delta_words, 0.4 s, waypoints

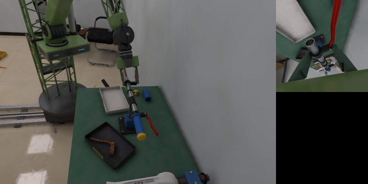R 25 524 708, 25 85 -45, 96 -18 19, 63. Camera 694, 8 63 77, 99 -12 0

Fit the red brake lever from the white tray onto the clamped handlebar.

R right 9 near 45 tipaway 0 close 10
